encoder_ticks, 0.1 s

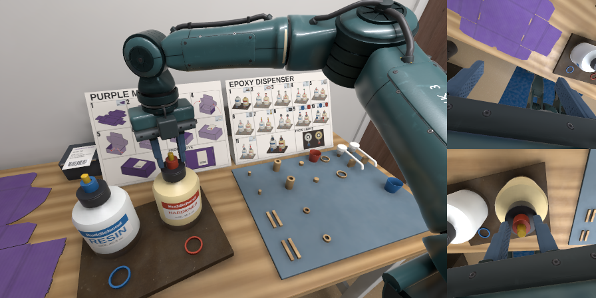R joints 114 16 -104 86 113 -85 58, 469 -30 212, 0 0 -100, 13 -99 0, 36. L joints -19 131 35 70 125 -111 15, 412 442 423, 0 0 -100, 16 -99 0, 110. Torso joints 345. Base. Head -19 36. Camera 112 -28 487, 76 -26 -59, -32 -95 0
3345,2228,861,3023,3339,1081,2712,36,1831,3542,2448,2842,3469,789,2222,110,345,0,0,2048,1834,2463

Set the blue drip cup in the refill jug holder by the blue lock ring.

3362,2227,878,3007,3354,1053,2705,36,1831,3541,2448,2842,3469,789,2222,110,345,0,0,2048,1836,2463
